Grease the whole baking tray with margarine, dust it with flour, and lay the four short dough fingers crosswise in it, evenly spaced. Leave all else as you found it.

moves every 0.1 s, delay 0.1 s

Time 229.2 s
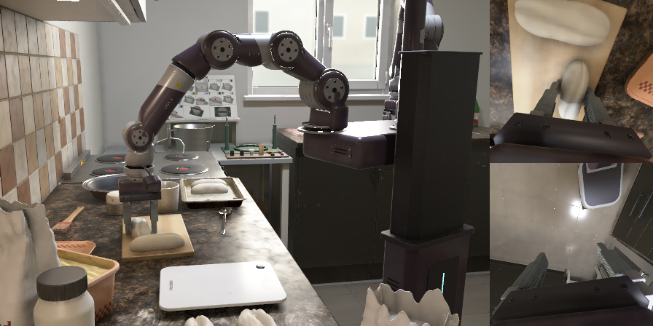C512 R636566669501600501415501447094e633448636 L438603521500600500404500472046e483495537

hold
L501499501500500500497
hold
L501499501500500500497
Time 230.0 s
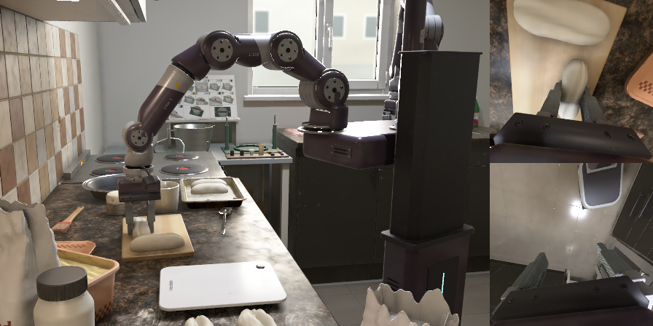C512 R636566669501600501415501447094e633448636 L437603521500600500404500472038e483495537

L502497500
L501487500
L501475500
L501469501
L502470501
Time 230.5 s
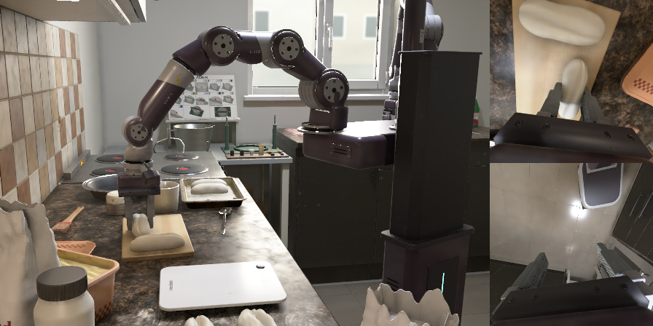C512 R636566669501600501415502447094e633448636 L438595521500600500404500472038e485489537

L501476500
L501484500
L501492500500500500500
hold
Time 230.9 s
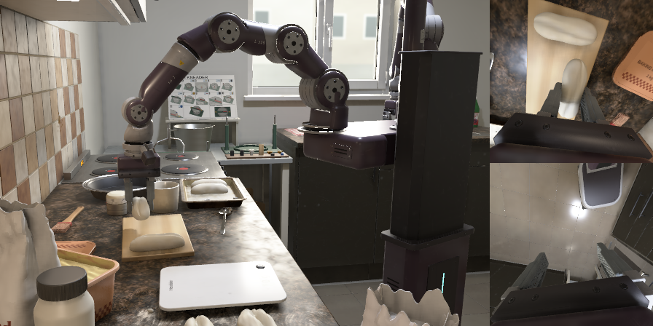C512 R636566669501600501415501447094e633448636 L438588521500600500404500472038e487484538

hold
L505496510500496500497
L510494521500491500496
L514492531500486500500
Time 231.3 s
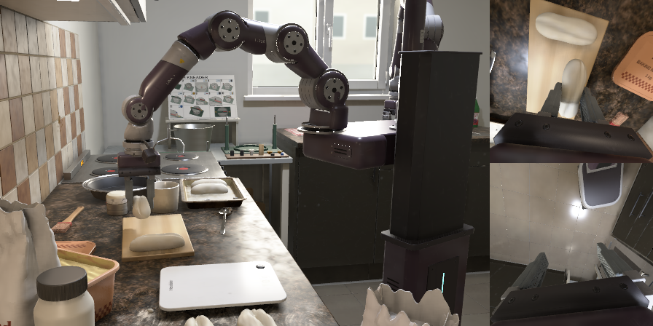C512 R636566669501600501415502447094e633448636 L439587523500600500405500468034e488481540

L516490536500483500500
L516490538500482500500
L516491537501482500500
L516492536501482500500
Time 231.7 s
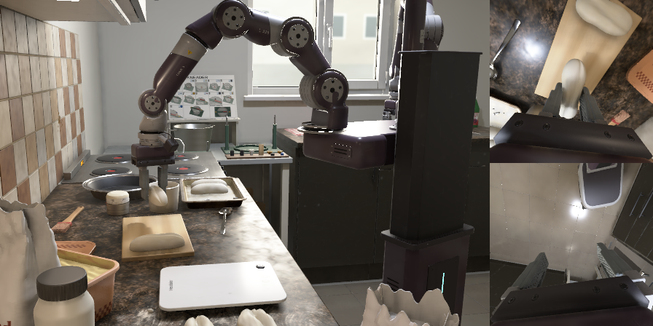C512 R636567670501600501415502447094e633448636 L445584538499600499416499446034e492474549

L517492536501482499500
L516493536501482499500
L515493535501482500500
L515493535501482500500
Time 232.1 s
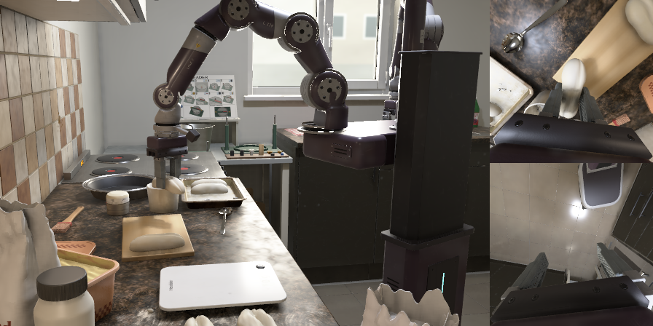C512 R636566669501600501415502447094e633448636 L452581553500600499433499425034e496469558

L516494537501482500500
L518495541501482499500
L519495544501482499500
L520496544501482500500
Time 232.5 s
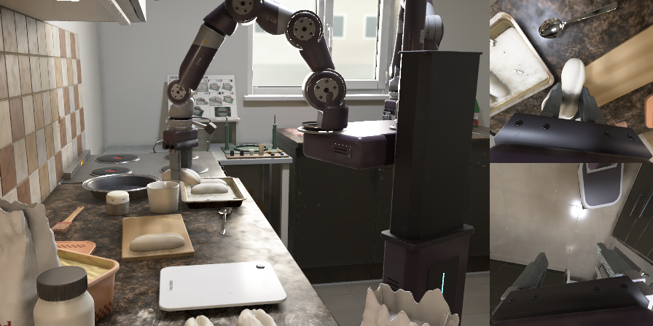C512 R636567669501600501415502447094e633448636 L458579569500600499456499410034e500465567

L519497543501482500500
L518499541501482499500
L517500540501482499500
L516501539501482500500
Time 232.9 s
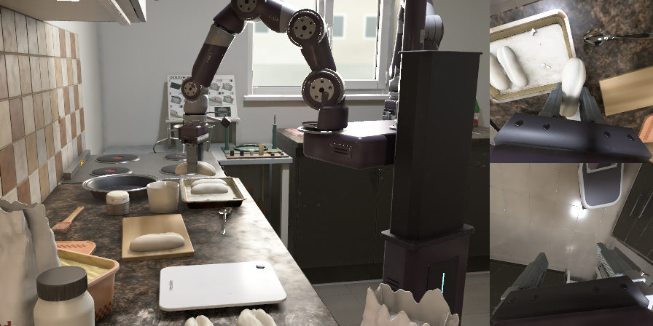C512 R637567670501600501415501447094e633448636 L466579587500600499481499402034e504464577

L516501537501482500500
L515505532502482500500
L512510527502484499500
L509517521501489499500
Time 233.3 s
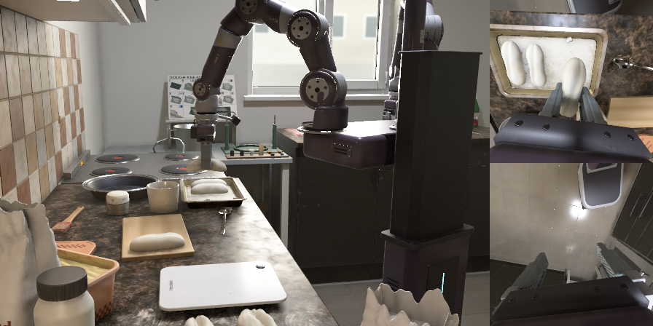C512 R637567670501600501415501447094e633448636 L473581603500600499510499401034e506465585

L506524516501494500500
L504531510
L502534505
L501533501
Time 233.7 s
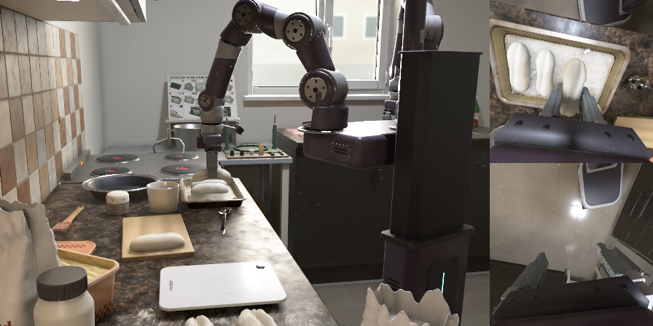C512 R636567670501600501415501447094e633448636 L475592608500600499515499401034e502474591

L500530499
L500523499
L501516499500500500513
L501508499
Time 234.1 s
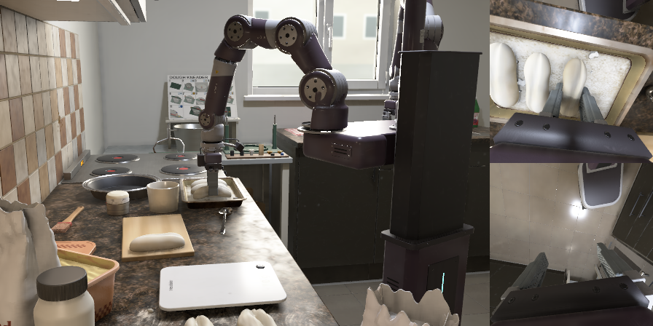C512 R636567670501600501415501447094e633448636 L475604608500600500515500401034e498482594

hold
hold
hold
hold
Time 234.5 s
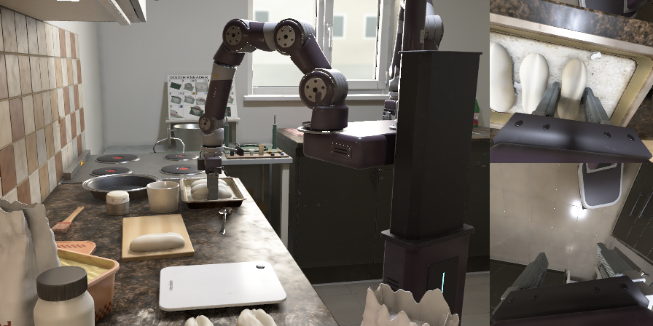C512 R636567670501600501415501447094e633448636 L475605608501600500515499401047e498483594

hold
hold
L500499499
hold
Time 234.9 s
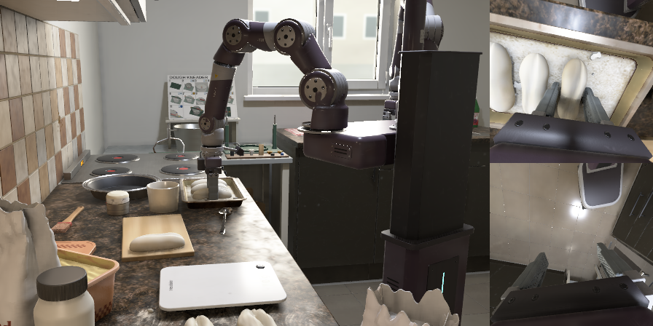C512 R636567670501600501415501447094e633448636 L475605608500600500515500401047e498483594

hold
hold
hold
hold
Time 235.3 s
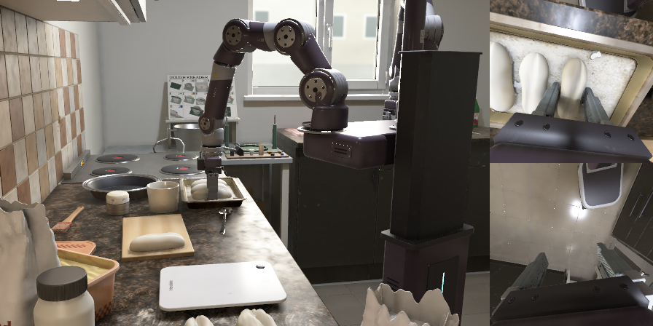C512 R636567670501600501415501447094e633448636 L475605608500600500515500401047e498483594

L500486499
L500472498500500501503
L500464494
L500464487
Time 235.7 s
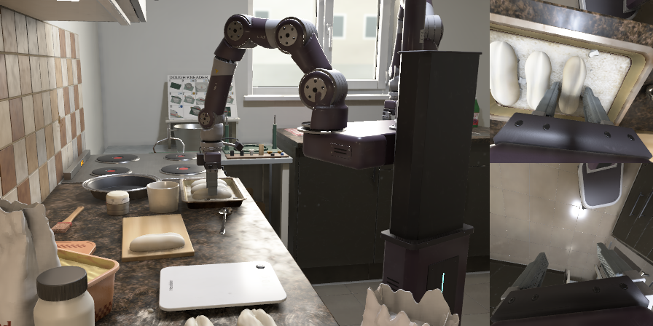C512 R636567670501600501415501447094e633448636 L475598608499600500515500401050e501475591

L496475471500499499500
L491488456500498499500
L489497448500497500500
L489499446499497500500
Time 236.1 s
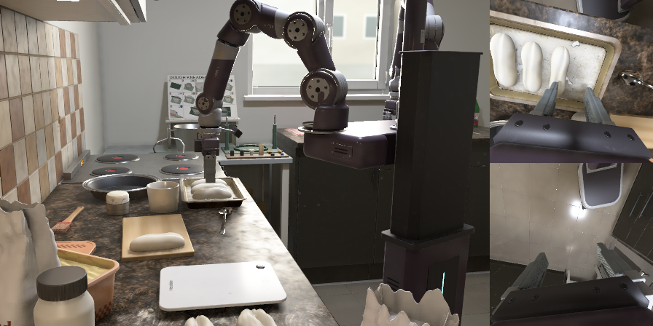C512 R637567670501600501415501447094e633448636 L472589594500600501517501401050e501469580

L490499446499497500500
L491499446499497500500
L491499446499497500500
L491499446499497500500
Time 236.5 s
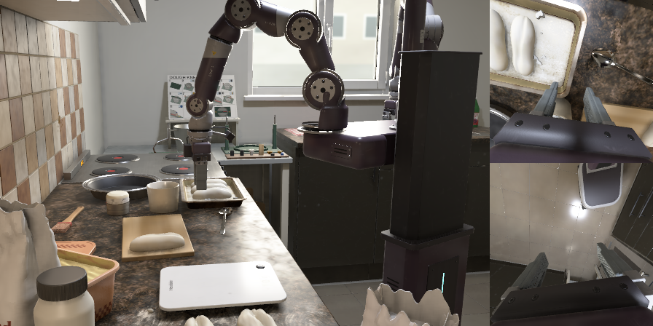C512 R636567670501600501415501447094e633448636 L467589572500600501521501402050e498469566

L491499446499497500500
L490499446498497500500
L490499446498497501500
L490499447499497501500
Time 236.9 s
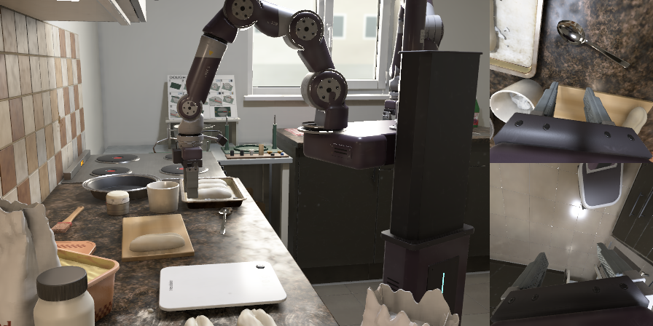C512 R636567669501600501415501447094e633448636 L463589550500600501525501403050e497471552

L490498447499497500500
L491499446499497500500
L491499446499497500500
L491499447499497500500
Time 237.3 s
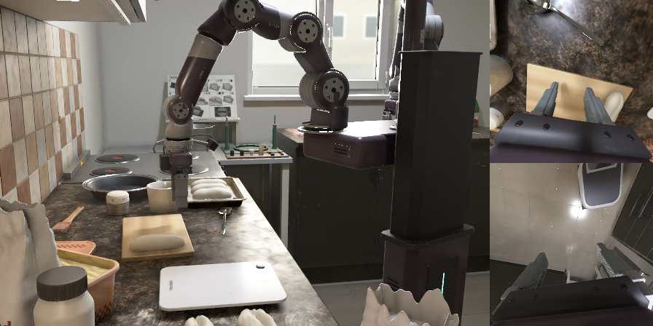C512 R636566669501600501415501447094e633448636 L458588525500600501530501405050e496474539

L490499449
L491499452499498500500
L493499459499498500500
L495499467498498501500
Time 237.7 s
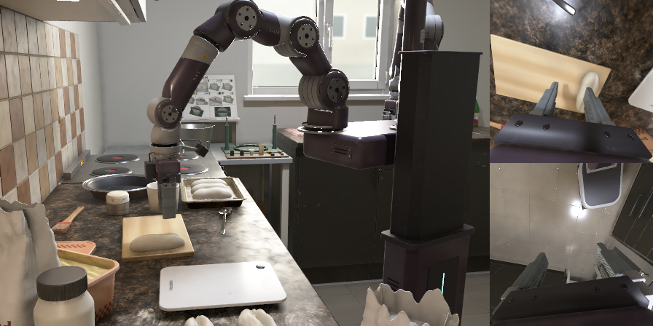C512 R636566669501600501415501447094e633448636 L454588507500600501533501405050e495480529

L496499476
L498498485499499500500
L499498493
hold
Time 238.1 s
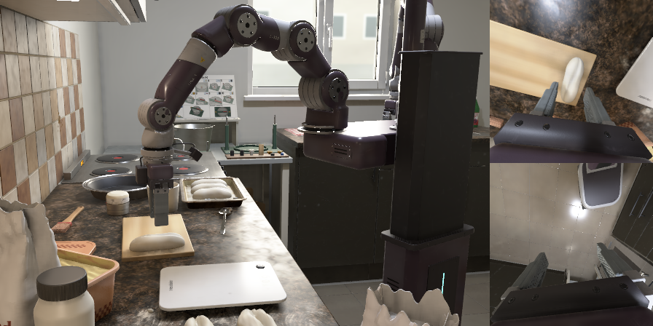C512 R636566669501600501415501447094e633448636 L452588498500600501534500406050e495482525

L501500500
hold
hold
hold
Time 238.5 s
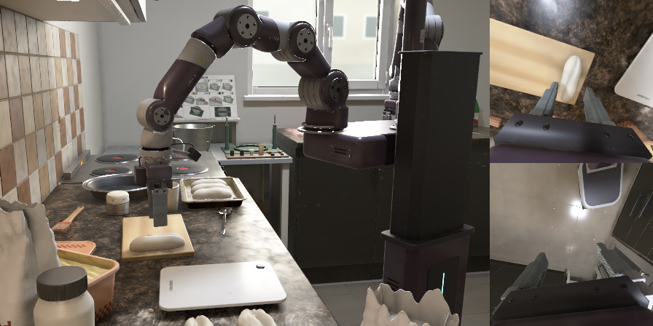C512 R636566669501600501415501447094e633448636 L452588498500600500534500406050e495482525

L501499501
L501499502
hold
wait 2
L500505502500503500500
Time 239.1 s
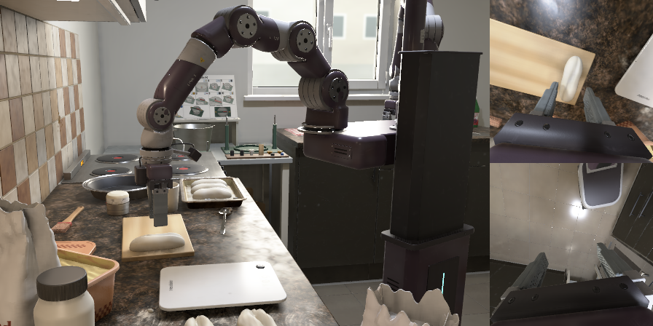C512 R636566669501600501415501447094e633448636 L452588498500600500534500406050e495482525

L499513502500506500500
L498518502500506500500
L498519502
L500519501
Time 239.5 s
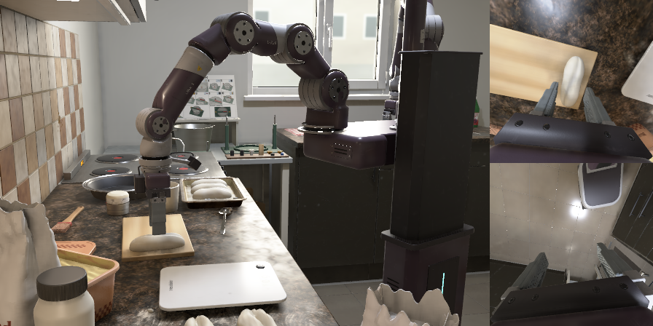C512 R636566669501600501415501447094e633448636 L451595499500600500528500404050e492488524

L501518501
L501515500
L501510501
L501505501
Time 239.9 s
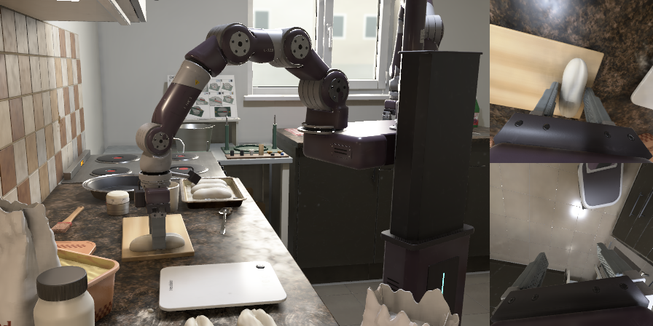C512 R636566669501600501415501447094e633448636 L451602499500600500528500404050e491493523

hold
hold
L501498500500501501497
L501498500500501500496
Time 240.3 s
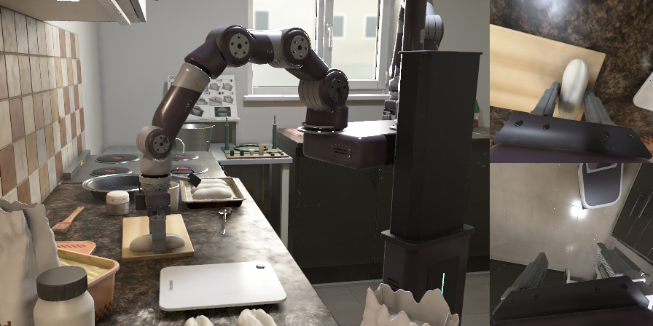C512 R636566669501600501415501447094e633448636 L451603499500600500527500404047e491493523

L501499501500500500500
L501499501500500500497
hold
L501499500500500500497
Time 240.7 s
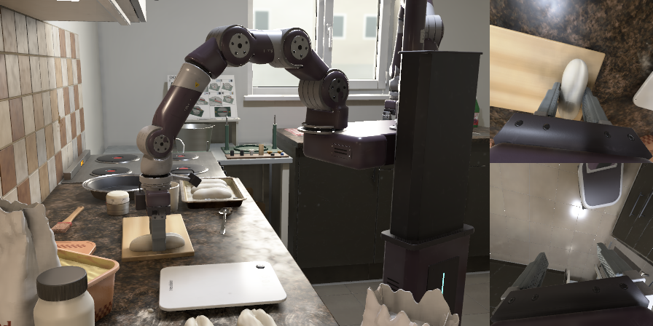C512 R636566669501600501415501447094e633448636 L451603499500600500527500404043e491493523

hold
L501499501499500500497
hold
hold
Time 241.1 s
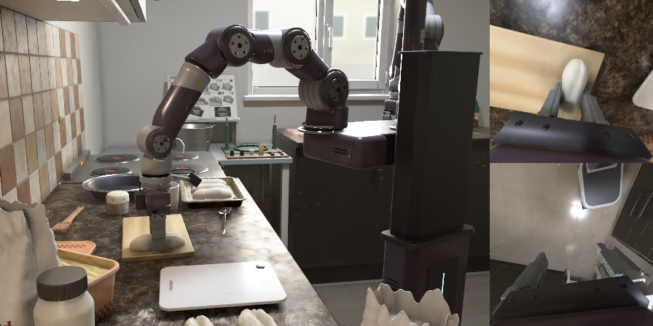C512 R636566669501600501415501447094e633448636 L451603499500600500527500404038e491493523

L500497501
L500487501
L501476501
L501470500
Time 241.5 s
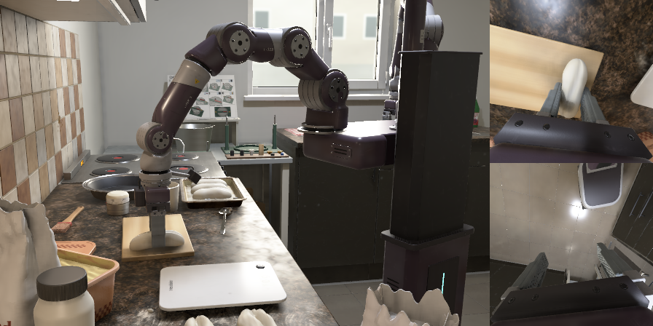C512 R636566669501600501415502447094e633448636 L451598499500600500527500404038e492489524

L502470500
L501476500
L501484501501500500500
L500491501
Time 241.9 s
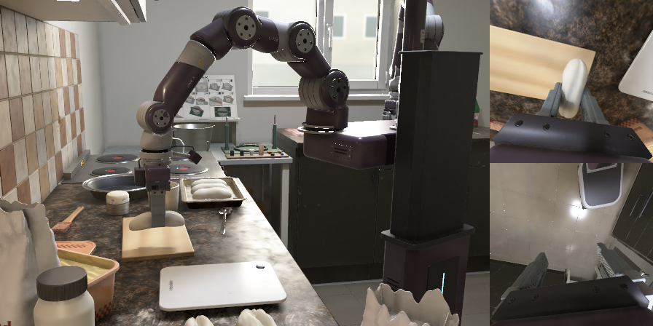C512 R636566669501600501415501447094e633448636 L451588499500600500527500404038e494482526

hold
hold
hold
L505497514500500500497
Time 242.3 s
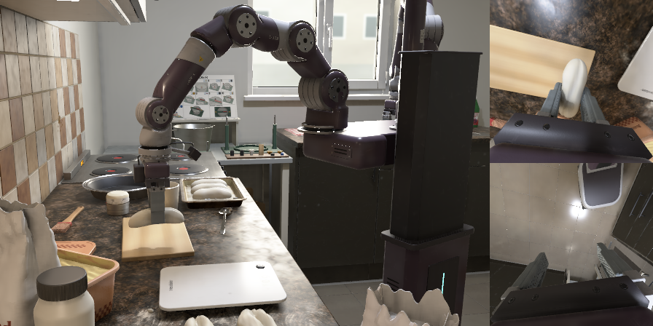C512 R636566669501600501415501447094e633448636 L451588499500600500527500404038e494482526

L509496528500501500496
L512494541
L513494549500502500500
L514494553500502500500
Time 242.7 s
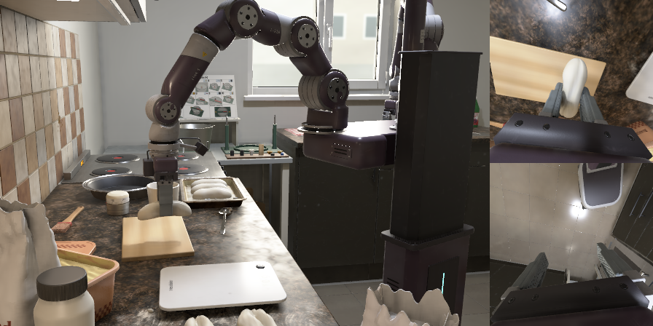C512 R636566669501600501415502447094e633448636 L456586515499600500525500403034e496475534

L515494553500502500500
L515495553501502499500
L515495553501503499500
L515496553
